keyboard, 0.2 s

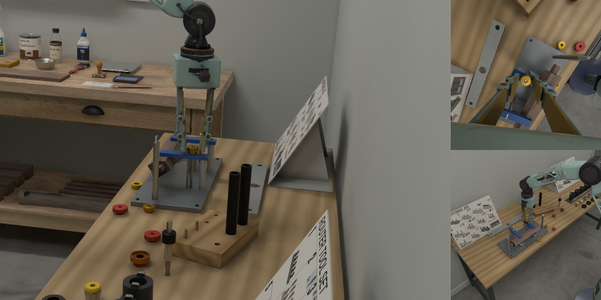R -55 558 1797, 0 100 0, -98 0 -19, 41. Camera 1558, 2 30 95, 100 -6 0

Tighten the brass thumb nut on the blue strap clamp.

> q17
